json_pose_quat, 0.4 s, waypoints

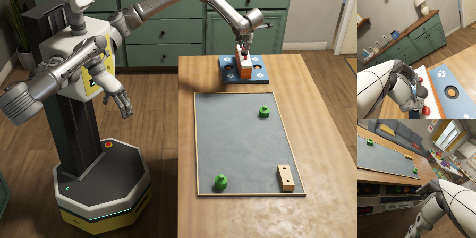R 379 -219 196, 0 0 -100, 98 -21 0, 104, tips 9 -10 133, 25 112 135, 7 113 135, -11 113 131. L 632 522 135, 0 1 -100, 61 -79 0, 43, tips 14 -21 134, 26 -80 135, 7 -81 135, -11 -44 71. Base. Camera 1110 -1109 1052, -36 68 -63, 89 45 -2
{"right": {"position": [0.379, -0.219, 0.196], "rotation": [0.000, 0.778, 0.629, -0.001], "gripper": 0.104, "thumb": [0.009, -0.010, 0.133], "index": [0.025, 0.112, 0.135], "middle": [0.007, 0.113, 0.135], "ring": [-0.011, 0.113, 0.131]}, "left": {"position": [0.632, 0.522, 0.135], "rotation": [0.004, -0.947, -0.322, -0.003], "gripper": 0.043, "thumb": [0.014, -0.021, 0.134], "index": [0.026, -0.080, 0.135], "middle": [0.007, -0.081, 0.135], "ring": [-0.011, -0.044, 0.071]}, "base": [0.000, 0.000, 0.000]}

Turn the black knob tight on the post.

{"right": {"rotation": [-0.001, 0.777, 0.629, -0.002]}, "left": {"position": [0.632, 0.521, 0.134], "rotation": [0.010, -0.840, -0.542, -0.002], "gripper": 0.044, "thumb": [0.014, -0.020, 0.134], "ring": [-0.011, -0.043, 0.070]}}
